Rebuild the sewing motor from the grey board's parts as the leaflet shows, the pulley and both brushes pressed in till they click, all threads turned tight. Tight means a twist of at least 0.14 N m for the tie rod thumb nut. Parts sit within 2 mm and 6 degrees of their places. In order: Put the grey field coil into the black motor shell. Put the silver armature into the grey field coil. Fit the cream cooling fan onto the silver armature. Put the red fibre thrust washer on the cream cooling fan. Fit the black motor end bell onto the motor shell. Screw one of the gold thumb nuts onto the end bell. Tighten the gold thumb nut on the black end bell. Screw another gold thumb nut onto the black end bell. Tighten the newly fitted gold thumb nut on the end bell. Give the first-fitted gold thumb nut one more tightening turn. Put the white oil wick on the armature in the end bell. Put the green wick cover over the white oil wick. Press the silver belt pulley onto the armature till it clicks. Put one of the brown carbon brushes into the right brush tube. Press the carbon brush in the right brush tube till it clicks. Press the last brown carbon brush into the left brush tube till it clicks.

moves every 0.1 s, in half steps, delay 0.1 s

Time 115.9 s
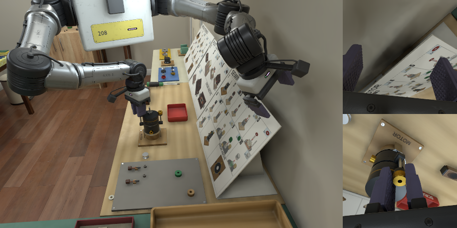C532 R460620449500600500436500577017e401552398 L561572382560579513436557449094e546536457

R502500501501616498500
R502500501501616498500
R502500501501616498500e479544516
R502500501500616500500
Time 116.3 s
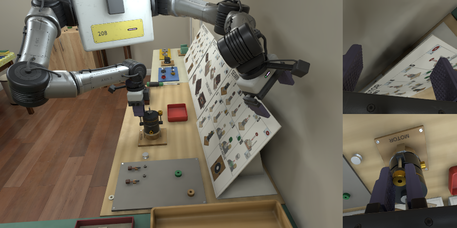C532 R460620450500600500513500599017e396562400 L561572382560579513436557449094e546536457

R503500499500616500500
R503500499501616498500
R503500499501616498500e481546524
R503500499500616500500
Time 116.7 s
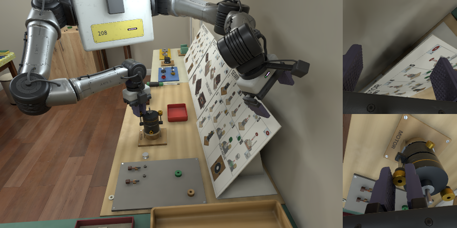C532 R460620450500600500583500556017e392572404 L561572382560579513436557450094e546536457

R503500499500616500500
R501500498501610498500e485546529
R501500498500590500500
R501500498500566500500
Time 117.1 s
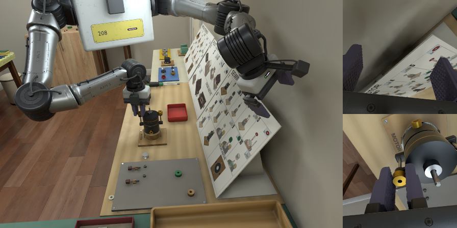C532 R460620450500600500598500480017e389582410 L561572382560579513436557450094e546536457

R501500498500536500500
hold
hold
R501500498500494500510
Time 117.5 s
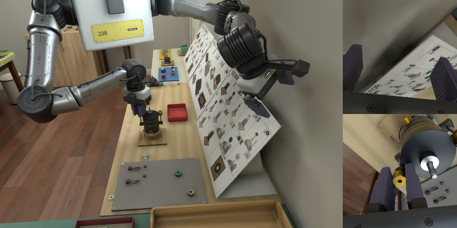C532 R460620450500600500591500458017e388586413 L561572382560579513436557449094e546536457

R501498498500486500506
R501498498500468500500
R501498498500448500500
R500500500500422500500e510462476
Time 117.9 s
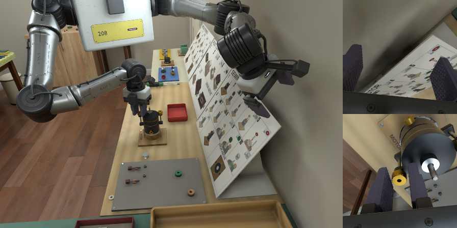C532 R460620449500600500596500473027e388584412 L561572382560579513436557449094e546536457

R499500502500398500500
R500500500500386500500
R500500500500384500500e517450471
R500500500500386500500
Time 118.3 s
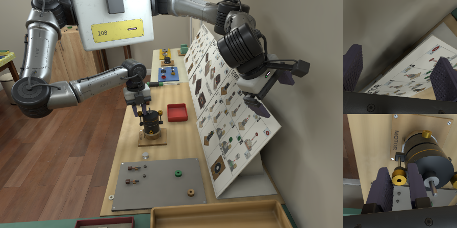C532 R460620449500600500590500544023e391576407 L561572382560579513436557449094e546536457

R500498500500386500500
R500500500500386500500
R500500500500384500500e521448480
R500500500500384500500
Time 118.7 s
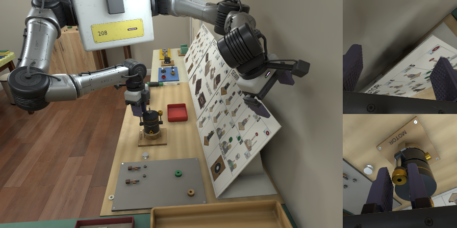C532 R460621449500600500529500596023e394566402 L561572382560579513436557450094e546536457

R500498500500384500500
R499500502500386500500
R500500500500384500500
R500500500500384500500
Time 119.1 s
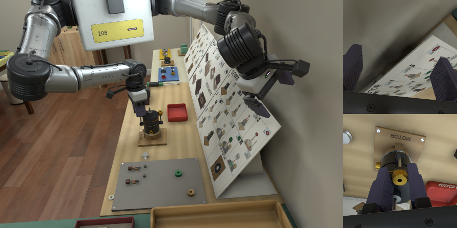C532 R460620450500600500449500586023e399556398 L561572382560579513436557449094e546536457

R500498500500384500500e527450493
R500498500500384500500
R500500500500386500500
R500500500500384500500
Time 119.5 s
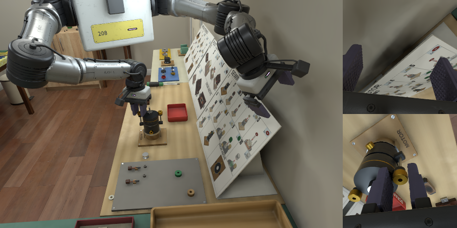C532 R460620450500600500402500519023e404546397 L561572382560579513436557450094e546536457

R500500500500384500500
R500498500500384500500
R500500500500386500500e530452504
R500500500500384500500
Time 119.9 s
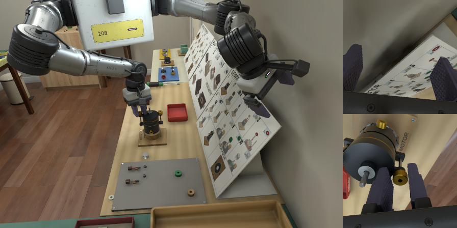C532 R460620450500600500419500441023e409537397 L561571382560579513436557449094e546536457

R500500500500384500500
R500498500500384500500
R500500500501388498500
R500500500501410498500
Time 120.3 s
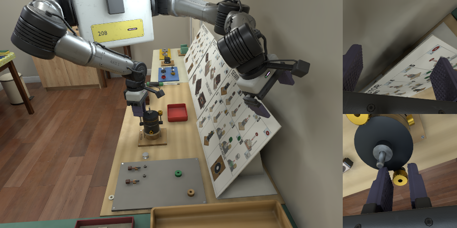C532 R460620450500600500489500401023e416528399 L561572382560579513436557449094e546536457

R500500500500436500476
hold
R502500501500500500500
R500500500500528500500
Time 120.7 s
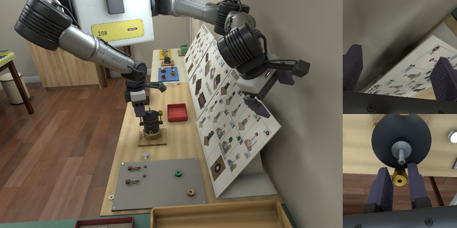C532 R460620449500600500527500404021e420523400 L561571382560579513436557449094e546536457

R500500500500550500500
R500500500500578500500
R500500500500602500500
R499500502500614500500e473540491
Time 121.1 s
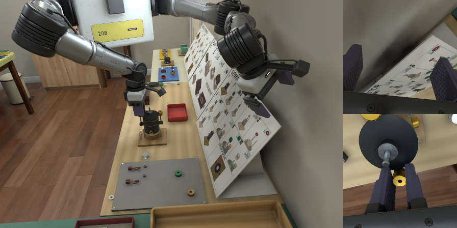C532 R460620449500600500484500401017e417527399 L561572382560579513436557449094e546536457

R499500502500616500500
R499500502500616500500
R499500502500614500500
R501500503502614501500
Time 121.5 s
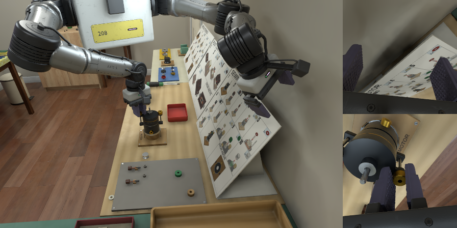C532 R460620449500600500416500446017e411535397 L561571382560579513436557449094e546536457

R501500503502616501500
R501500503501616498500
R501500503500614500500e476542502
R501500503500616500500
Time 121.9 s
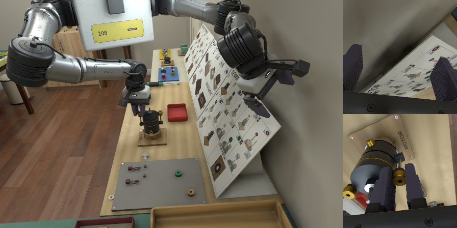C532 R460620449500600500403500525017e404545397 L561571382560579513436557449094e546536457

R503500502501616498500
R503500502501616498500
R503500502501614498500e478544510
R503500502501616498500
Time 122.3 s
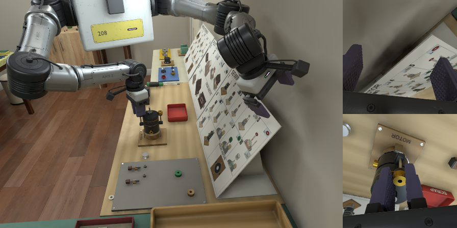C532 R460620449500600500453500588017e399555398 L561572382560579513435557449094e546536457

R503500502501616498500
R503500502501616498500e479548516
R504500500501616498500
R503500499501614498500
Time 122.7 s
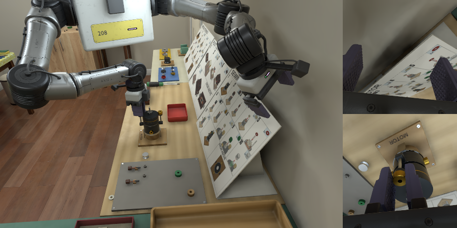C532 R460620450500600500534500594017e395564401 L561572382560579513436557449094e546536457

R503500499501616498500e481546521
R503500499500616500500
R503500499500616500500
R503500499501614498500
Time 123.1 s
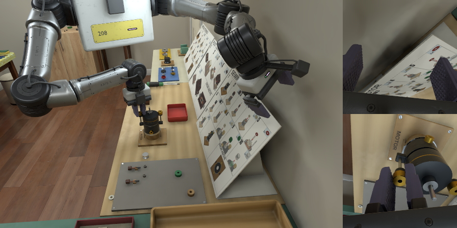C532 R460620450500600500592500538017e391574405 L561572382560579513436557449094e546536457

R501500498500612500500e485544529
R501500498500590500500
R501500498500566500500
R501500498500536500500
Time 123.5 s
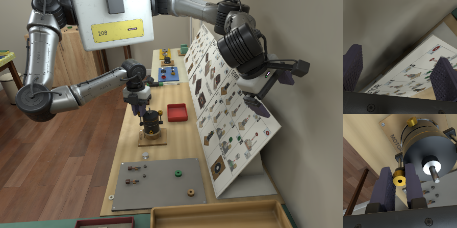C532 R460621450500600500595500468017e388583411 L561572382560579513436557449094e546536457

hold
hold
hold
R501500498500494500510
R501500498500484500507
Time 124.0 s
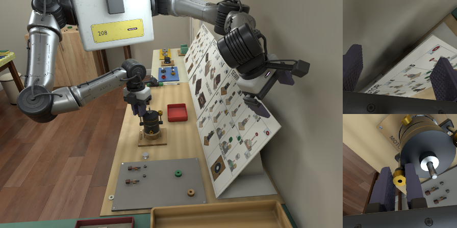C532 R460621450500600500591500458017e388585413 L561572382560579513436557450094e546536457

R501500498500468500500
R501500498500450500500
R499500502500422500500e509462473
R499500502500398500500
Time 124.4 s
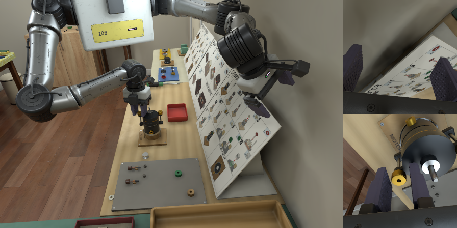C532 R460621449500600500598500478027e388583411 L561572382560579513436557449094e546536457

R500500500500386500500
R500500500500384500500
R500498500500384500500e516448472
R500498500500386500500
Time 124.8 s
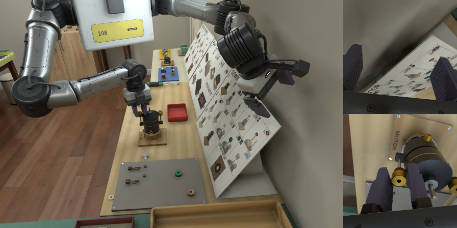C532 R460621450500600500585500553024e391574405 L561572382560579513436557449094e546536457

R501500498500384500500
R500500500500384500500
R499500502500384500500e522450483
R500500500500386500500
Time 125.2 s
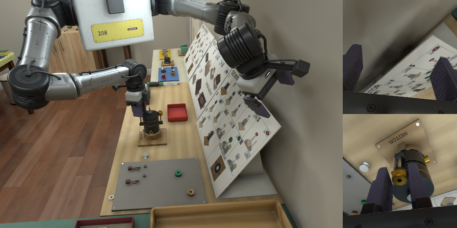C532 R460621449500600500518500598024e395564401 L561572382560579513436557449094e546536457

R500500500500384500500
R500498500500386500500
R500498500500384500500
R500500500500384500500
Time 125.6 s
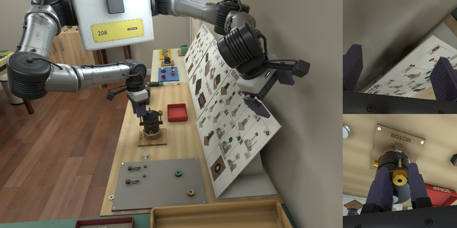C532 R460621450500600500440500580024e400554398 L561572382560579513436557449094e546536457

R500500500500384500500e529448494
R500500500500384500500
R500498500500384500500
R500500500500386500500
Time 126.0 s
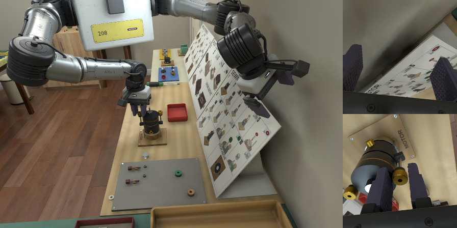C532 R460621449500600500400500509024e406544397 L561572382560579513436557450094e546536457

R500500500500386500500
R500500500500384500500
R500498500500384500500
R500498500500384500500
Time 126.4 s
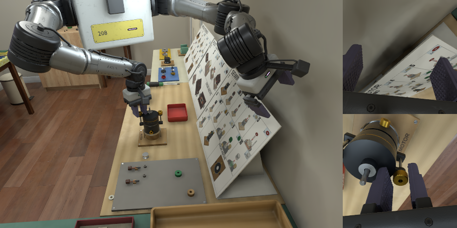C532 R460621449500600500426500433024e411535397 L561571382560579513436557449094e546536457

R500500500500386500500
R500500500500388500500
R500500500500408500500e528462512
R500500500500436500476
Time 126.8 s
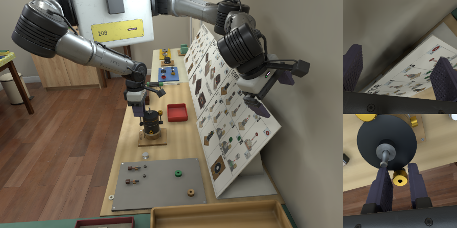C532 R460621449500600500499500400024e418526399 L561572382560579513436557449094e546536457

hold
R500500500500500500500
R500500500500528500500
R500500500500550500500
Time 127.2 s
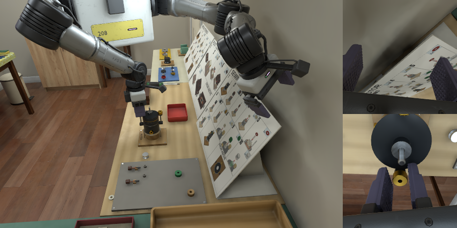C532 R460621449500600500525500403024e420523400 L561572382560579513436557450094e546536457

R500500500500578500500
R500500500500602500500
R500500500500612500500
R500500500501616498500
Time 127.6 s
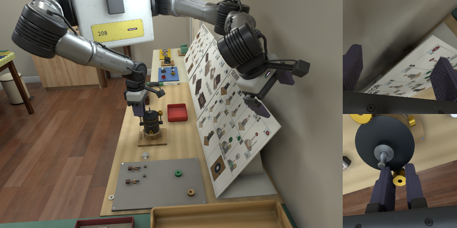C532 R460621449500600500474500404017e416528398 L561572382560579513436557449094e546536457

R500500500501616498500
R501500503500616500500e474544496
R501500503502616501500
R501500503503614499500
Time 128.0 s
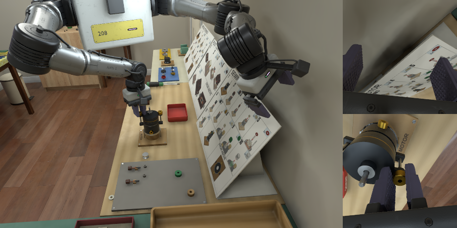C532 R460621449500600500411500455017e409538397 L561571382560579513436557449094e546536457

R502500501501614498500
R502500501500616500500e476542502
R502500501500616500500
R502500501501616498500
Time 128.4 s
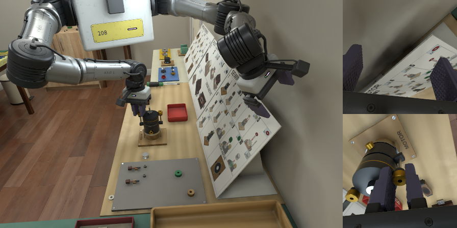C532 R460621449500600500406500535017e403547397 L561572382560579513436557449094e546536457

R502500501501614498500
R502500501501616498500e479542508
R502500501500616500500
R502500501500616500500
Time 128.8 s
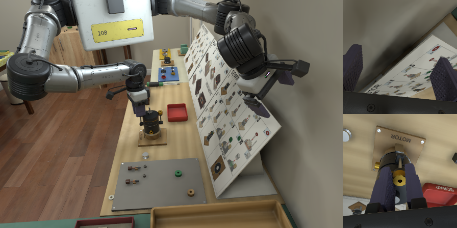C532 R460621449500600500463500593017e398557399 L561572382560579513436557449094e546536457

R502500501501614498500
R502500501501616498500
R503500499501616498500e482546519
R503500499501616498500
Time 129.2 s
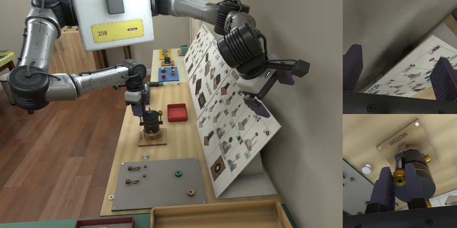C532 R460621450500600500544500590017e394567402 L561572382560579513436557449094e546536457

R503500499500616500500
R503500499500616500500
R503500499501616498500e483546529
R501500498501612498500
